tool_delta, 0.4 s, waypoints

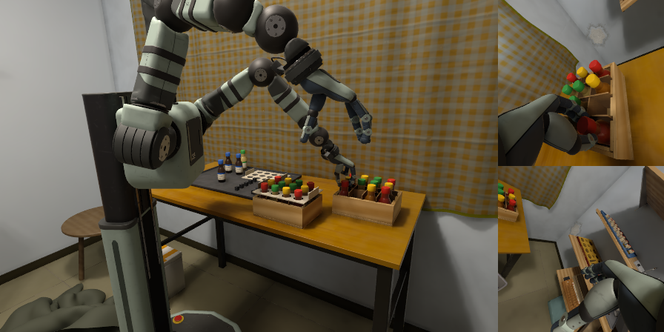R 144 93 506, 0 100 0, 99 0 -10, 81, tips 13 -10 103, 18 89 104, 3 90 105, -11 90 102. L 336 358 1008, 1 100 -3, -99 0 -15, 24, tips 12 -20 105, 20 -56 106, 4 -55 106, -8 -36 47. Base. Camera 472, -1 27 96, 100 4 0

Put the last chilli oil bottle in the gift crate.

R500500500 L500500500500500500512t501505500i500494500m501493500r500501504 B500499500
